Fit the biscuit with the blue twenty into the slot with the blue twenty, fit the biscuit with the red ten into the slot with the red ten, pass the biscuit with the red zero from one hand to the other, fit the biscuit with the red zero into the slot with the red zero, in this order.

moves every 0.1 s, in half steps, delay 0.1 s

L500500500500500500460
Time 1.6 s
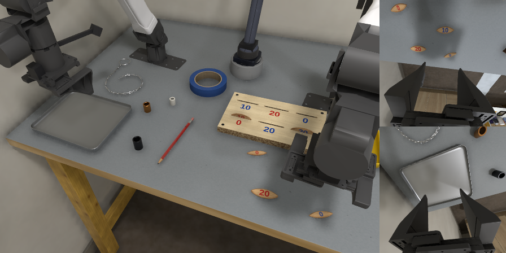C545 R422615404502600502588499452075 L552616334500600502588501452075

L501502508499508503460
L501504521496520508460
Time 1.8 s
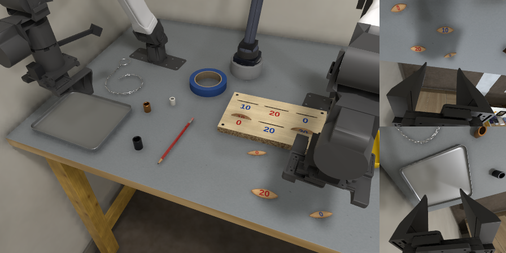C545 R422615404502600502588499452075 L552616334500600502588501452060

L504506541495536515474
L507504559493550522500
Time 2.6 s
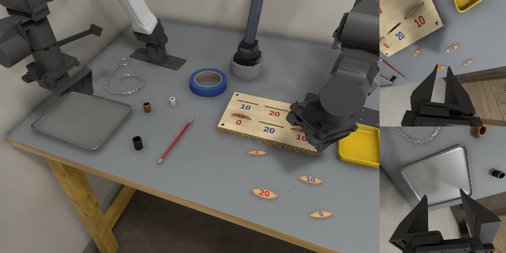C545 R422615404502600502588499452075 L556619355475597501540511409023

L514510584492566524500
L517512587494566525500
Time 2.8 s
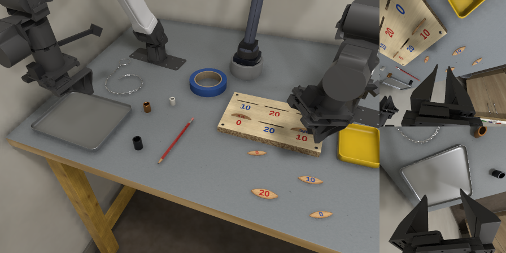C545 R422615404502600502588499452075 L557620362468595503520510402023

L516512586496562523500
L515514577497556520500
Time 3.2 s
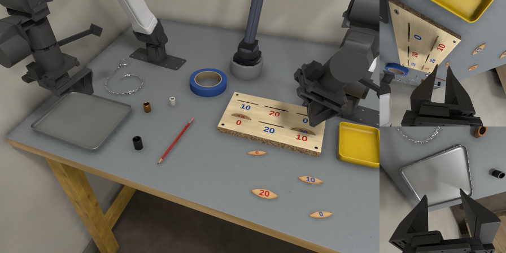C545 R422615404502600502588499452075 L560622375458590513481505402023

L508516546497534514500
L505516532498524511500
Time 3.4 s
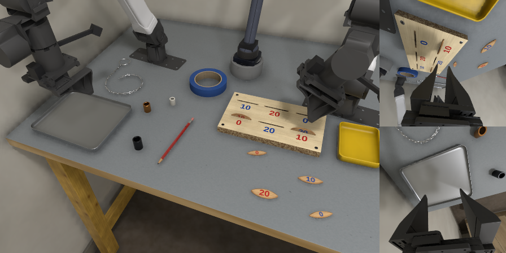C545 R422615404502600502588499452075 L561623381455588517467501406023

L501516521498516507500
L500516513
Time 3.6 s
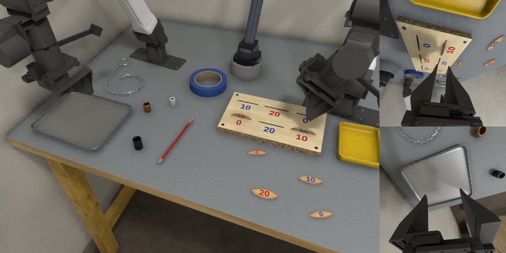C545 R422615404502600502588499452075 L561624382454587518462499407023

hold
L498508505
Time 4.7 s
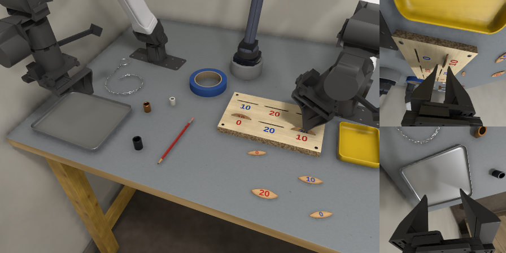C545 R422615404502600502588499452075 L561634383458588524459505409023

L503516501501502497500
hold
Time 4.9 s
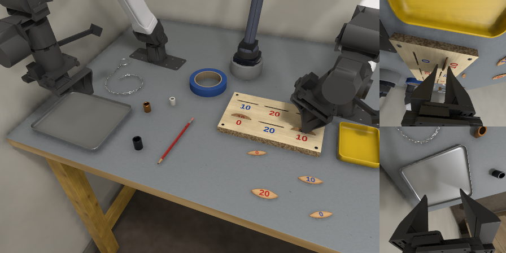C545 R422615404502600502588499452075 L561635383459588524458505409023

hold
L503506501499502498477
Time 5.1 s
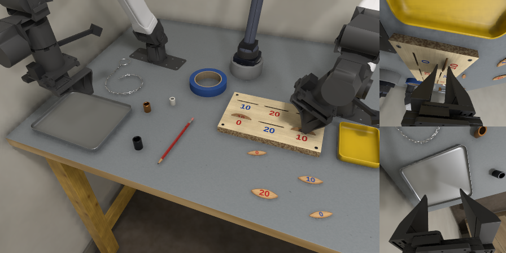C545 R422615404502600502588499452075 L561635383459588524458506409023

hold
hold
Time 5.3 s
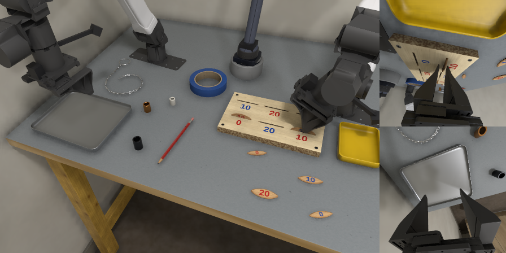C545 R422615404502600502588499452075 L561635382459588524458505409006

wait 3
L503494503504500499500
L500480500506498498500
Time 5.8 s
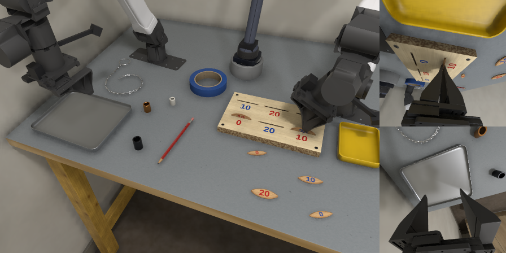C545 R422615404502600502588499452075 L561635382458588523458504409003

L497460499503498501500
L491448499499498503500
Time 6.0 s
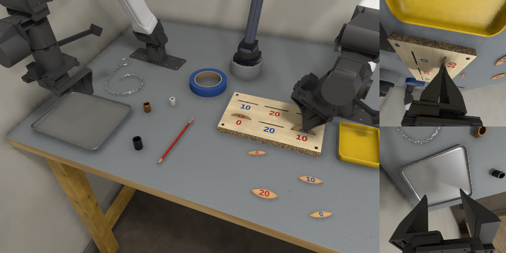C545 R422615404502600502588499452075 L561634382459588524459506409003

L470452505493500505500
L447462511493500505500
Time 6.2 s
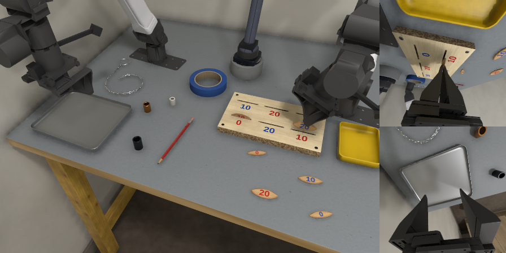C545 R422615404502600502588499452075 L560629382458588523459505409003

L434484522
L432504525498500501500
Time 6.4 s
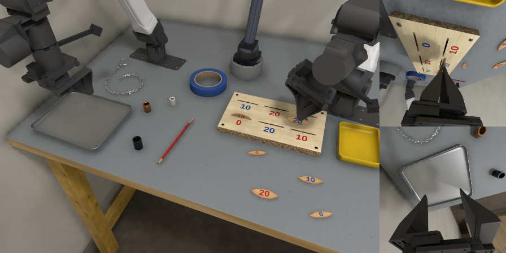C545 R422615404502600502588499452075 L555627384457588522458503409003

L438516523
L450522520497498499500
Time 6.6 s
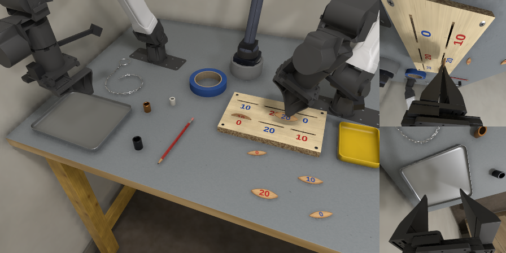C545 R422615404502600502588499452075 L549627386457588522458502409003

L469524515
L487526511
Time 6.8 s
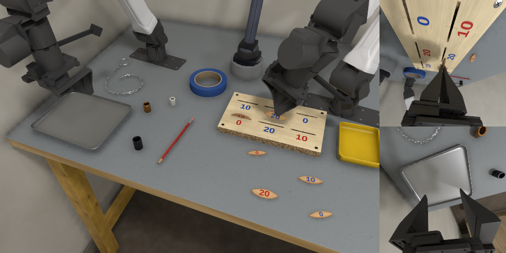C545 R422615404502600502588499452075 L544629388456587521458501409003

L498524505
L501520504
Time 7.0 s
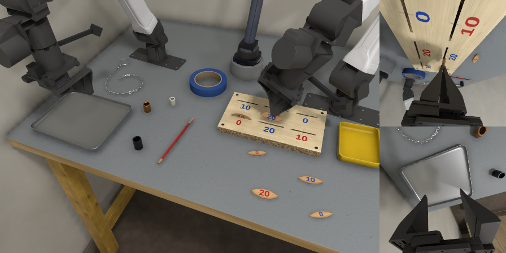C545 R422615404502600502588499452075 L543631389457588521458501409003

hold
hold
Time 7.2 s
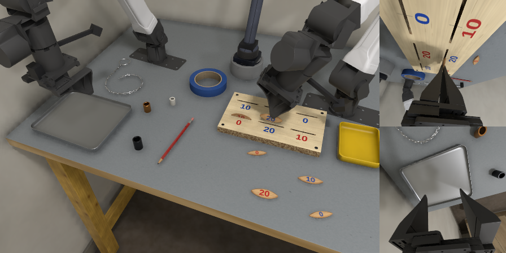C545 R422615404502600502588499452075 L543632389457588521458501409003

hold
L504508492499500498500
L506508487497502499500
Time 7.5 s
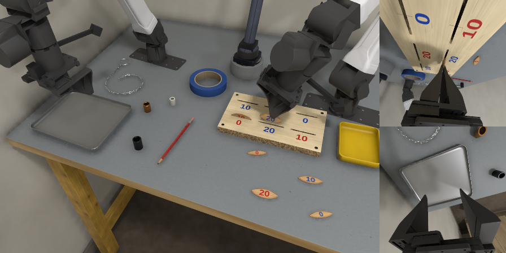C545 R422615404502600502588499452075 L543632389457588521458501409003

hold
L504506494499502498500
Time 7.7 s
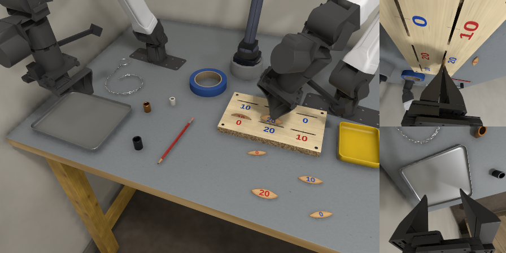C545 R422615404502600502588499452075 L543632388457588521458501409003

L504510499501500496500
L506512500502500495500
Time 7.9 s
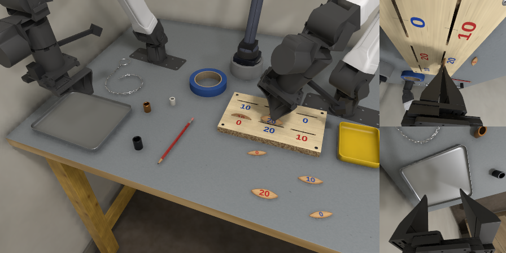C545 R422615404502600502588499452075 L544633387457588521457501410003

L504512501502500495500
L504512501
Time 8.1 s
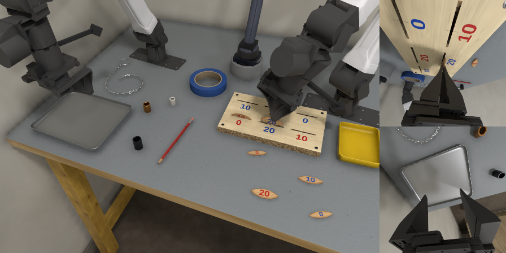C545 R422615404502600502588499452075 L544633387459588522457502410003

L503514503502498495500
L504518505502496493500
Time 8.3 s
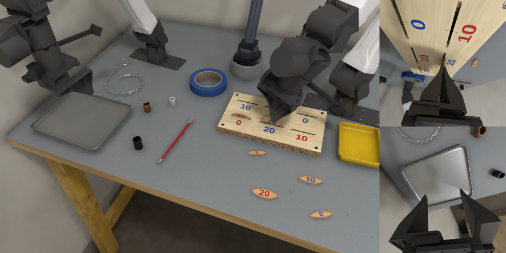C545 R422615404502600502588499452075 L544633387459589522457502410003

L504522505
L506526504502498493500
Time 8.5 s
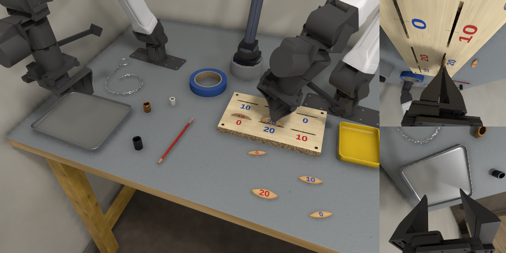C545 R422615404502600502588499452075 L544633388459589521459503409003

L509532507
L514536508503500490500
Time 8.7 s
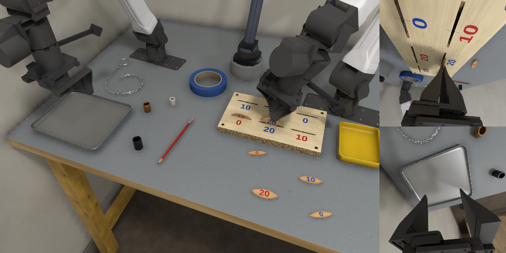C545 R422615404502600502588499452075 L544633388459589521460503409003

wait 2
L503498503498504501500
L494470502496504508500
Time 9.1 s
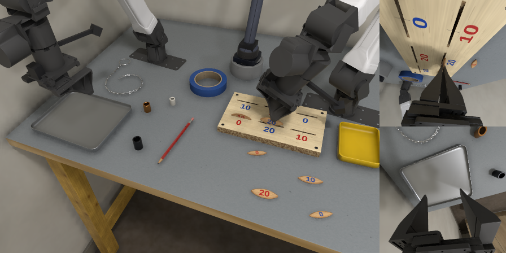C545 R422615404502600502588499452075 L544634388459589521460503408003

L494474502496504508500
L489486500496504508500
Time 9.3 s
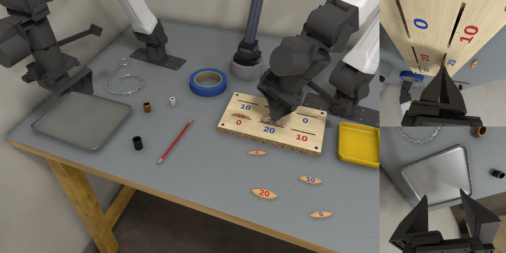C545 R422615404502600502588499452075 L544633388459589521459503409003

L489498498498504505500
L491504499499502503500
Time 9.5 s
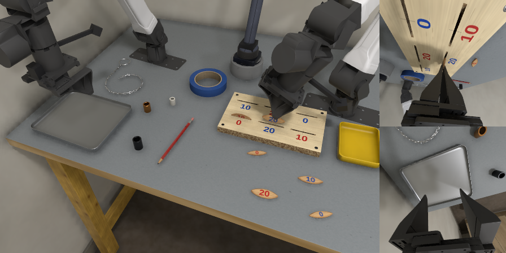C545 R422615404502600502588499452075 L544632388458588521459502409003

L496506501
hold
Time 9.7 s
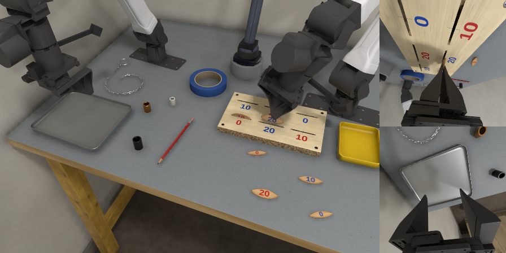C545 R422615404502600502588499452075 L544632388457588520459501409003

L501506504502502499500
L501506504
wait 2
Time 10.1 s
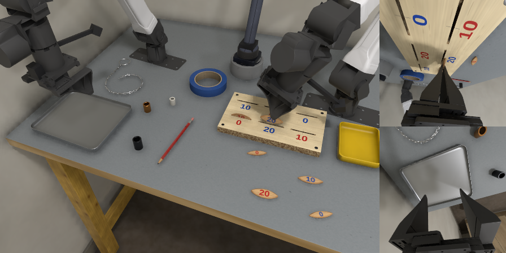C545 R422615404502600502588499452075 L543632388457588520459501409003

hold
L501506504503502497500
L503508503
